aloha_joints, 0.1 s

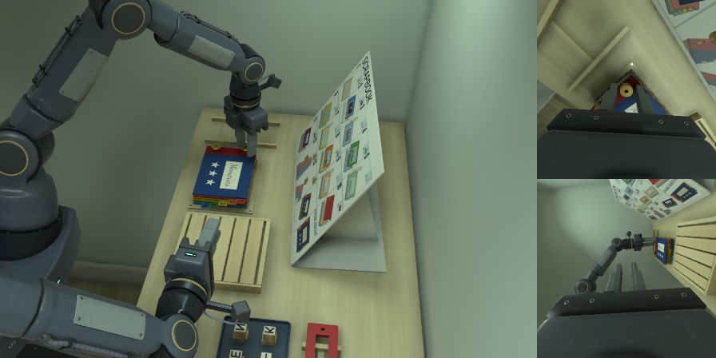R joints -7 51 5 91 79 68 133, 493 113 216, -8 100 0, 0 0 -100, 15. L joints 19 32 -33 84 4 53 7, 405 538 54, 0 0 -100, 81 -59 0, 32. Torso joints 466. Base. Camera 784 -551 966, -21 72 -66, 95 30 2
[0.326, 0.567, -0.578, 1.467, 0.073, 0.929, 0.118, 0.30, -0.126, 0.889, 0.093, 1.583, 1.373, 1.180, 2.322, 0.14, 0.466, 0.000, 0.000, 0.000]

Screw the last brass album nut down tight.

[0.258, 0.596, -0.691, 1.466, 0.165, 0.934, 0.546, 0.30, -0.126, 0.889, 0.093, 1.583, 1.373, 1.181, 2.322, 0.14, 0.466, 0.000, 0.000, 0.000]
